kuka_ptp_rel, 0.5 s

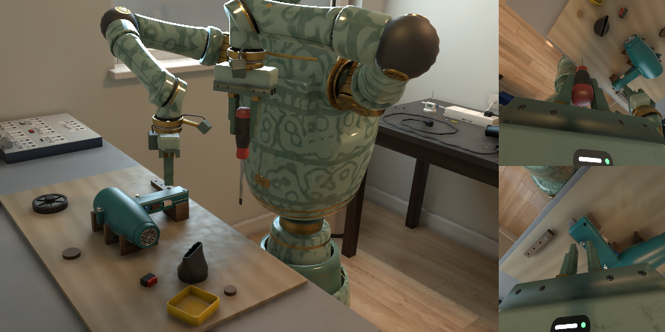R joints 116 21 -114 119 -108 80 -83, 390 -66 107, 1 -1 -100, 45 89 -1, 17. L joints 134 48 -97 128 155 -111 145, 359 176 291, 0 0 -100, 50 -86 0, 29. Torso joints 275. Base. Camera 926 902 586, -58 -72 -37, -79 61 4

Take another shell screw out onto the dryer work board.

R: PTP_REL {A1 -0.98, A2 -0.47, A3 -0.63, A4 -0.52, A5 -0.87, A6 -0.74, A7 0.53}
L: GRIP(1.2)
